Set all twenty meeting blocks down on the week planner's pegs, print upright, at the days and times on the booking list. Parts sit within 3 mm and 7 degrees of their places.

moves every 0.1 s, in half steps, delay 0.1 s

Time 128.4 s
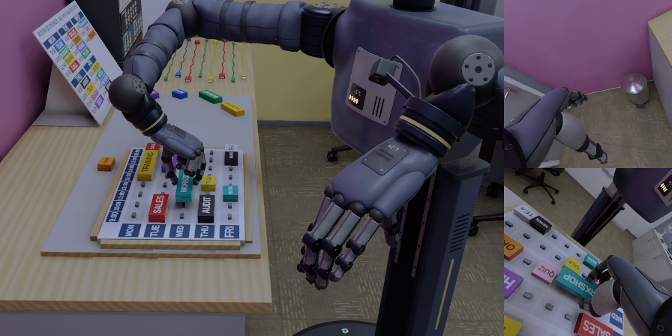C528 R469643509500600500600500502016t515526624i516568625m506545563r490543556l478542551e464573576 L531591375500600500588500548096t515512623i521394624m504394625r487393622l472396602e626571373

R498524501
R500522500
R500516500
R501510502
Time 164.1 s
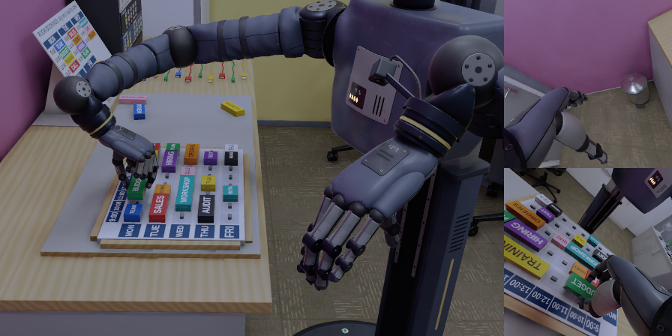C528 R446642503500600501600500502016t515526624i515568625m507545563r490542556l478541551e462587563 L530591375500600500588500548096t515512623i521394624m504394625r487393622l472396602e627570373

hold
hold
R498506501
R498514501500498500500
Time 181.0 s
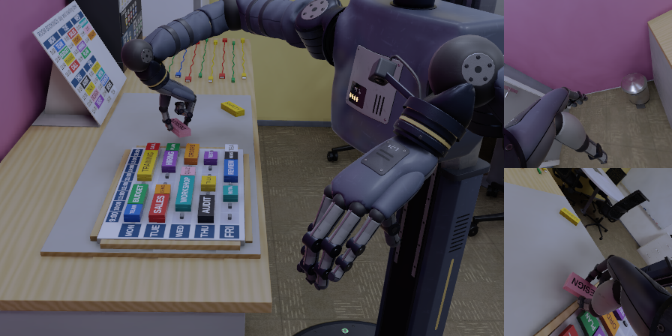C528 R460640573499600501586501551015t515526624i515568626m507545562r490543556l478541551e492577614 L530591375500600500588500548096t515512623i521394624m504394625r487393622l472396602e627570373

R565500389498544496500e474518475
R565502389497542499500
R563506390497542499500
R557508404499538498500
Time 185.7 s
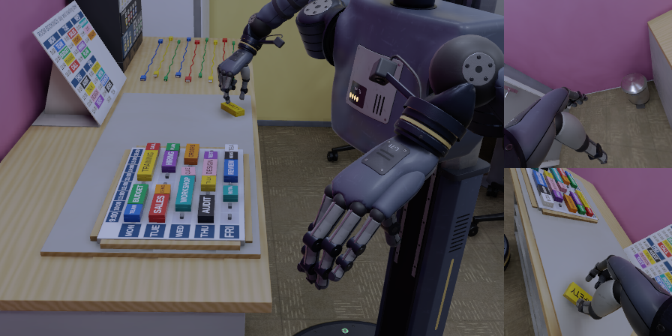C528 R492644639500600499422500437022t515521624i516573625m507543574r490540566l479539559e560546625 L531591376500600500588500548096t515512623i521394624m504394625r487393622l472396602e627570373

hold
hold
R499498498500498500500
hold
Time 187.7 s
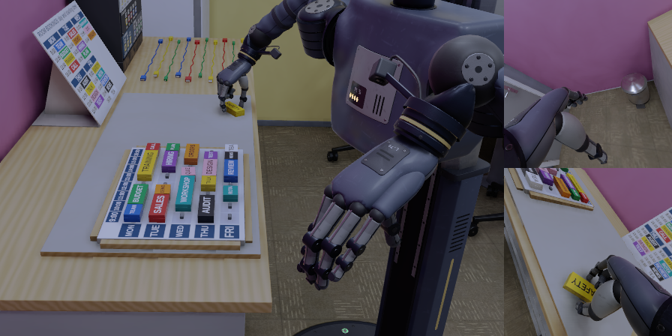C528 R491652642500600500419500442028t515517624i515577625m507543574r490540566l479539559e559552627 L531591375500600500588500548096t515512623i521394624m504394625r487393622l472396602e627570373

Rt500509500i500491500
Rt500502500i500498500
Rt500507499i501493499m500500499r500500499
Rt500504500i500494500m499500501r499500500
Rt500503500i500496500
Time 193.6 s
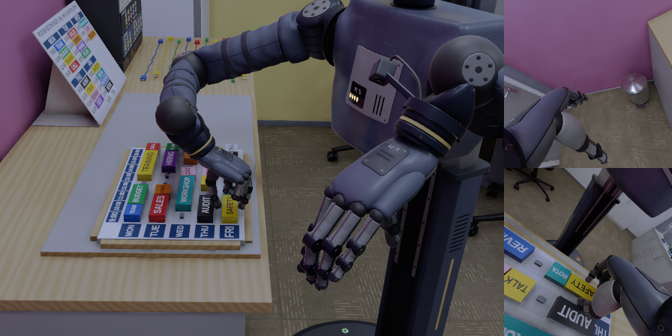C528 R494647493499600500600501502020t515523624i515570625m506545563r490543556l478542551e467602567 L531591375500600500588500548096t515512623i521394624m504394625r487393622l472396602e627570373

R503458483500486500500t500499500i500501500m500499505r500499502l500500502
R504452460502470499500i500502500m500498507r500498506l501498505
R508458427502448499500m500498508r500499504l500499503e480476378
R509464403500428500500m500500506r500497504l501498505e484446340
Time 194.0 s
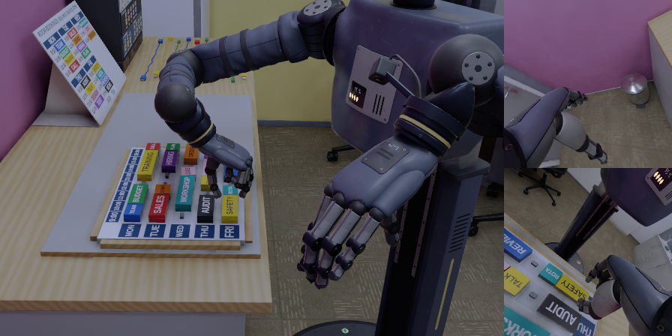C528 R494638489500600500599500513021t515522624i515571625m506544567r490542559l478541554e465599559 L531591376500600500588500548096t515512623i521394624m504394625r487393622l472396602e627570373

R510458392500418500500i500501500m500501504r500498504e494408330
R512448391500418500500m500500502e515382331
R511442393500418500500m500500501l500500502e540372341
R511442398498422501500m500500501r500501502e564382357 Le500500500
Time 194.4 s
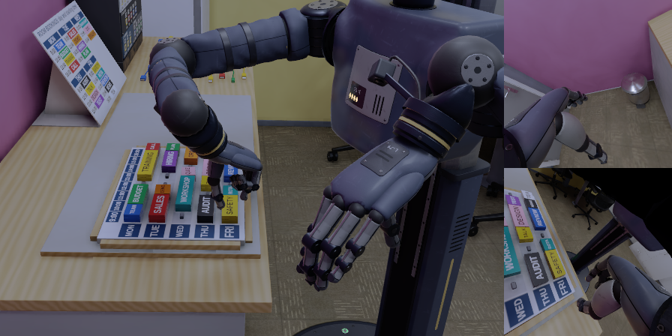C528 R496629466500600500575500566021t515522624i515573625m506543573r490539564l479539558e463581523 L530591375500600500588500548096t515512623i521394624m504394625r487393622l472396602e627570373

R509452417498436501500e566414395
R507468443498454501500
R502486472498476501500
hold
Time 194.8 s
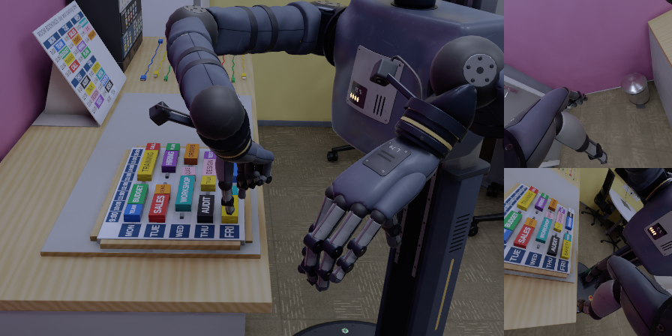C528 R497618448500600500535500594022t515522624i515573625m506543574r490540566l478539560e476562498 L531591375500600500588500548096t515512623i521394624m504394625r487393622l472396602e627570373

R498500501
hold
hold
hold
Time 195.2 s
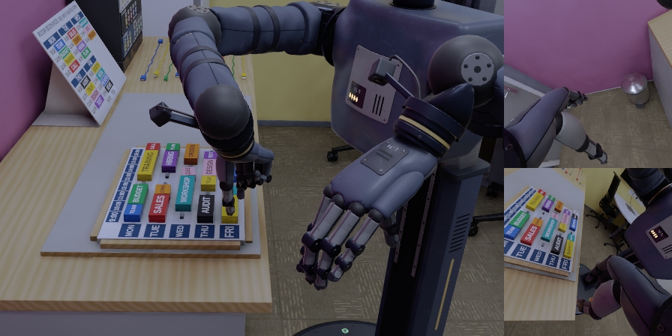C528 R497618447500600500532500595022t515522624i515573625m506543574r490540566l478539560e477562497 L530591375500600500588500548096t515512623i521394624m504394625r487393622l472396602e627570373

hold
hold
hold
hold
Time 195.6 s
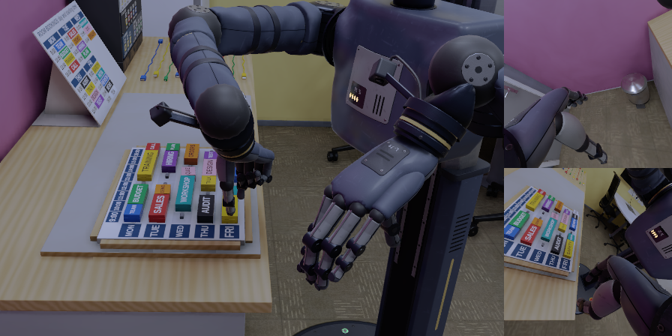C528 R497618447500600500532500595022t515522624i515573625m506543574r490540566l478539560e477562497 L530591375500600500588500548096t515512623i521394624m504394625r487393622l472396602e627570373

hold
hold
hold
hold
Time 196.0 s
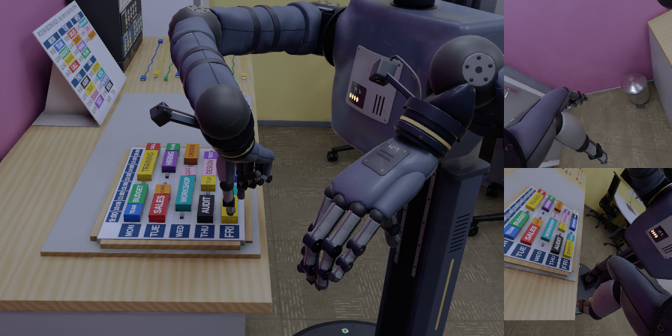C528 R497618447500600500532500595022t515522624i515573625m506543574r490540566l478539560e477562497 L531591375500600500588500548096t515512623i521394624m504394625r487393622l472396602e627570373

done
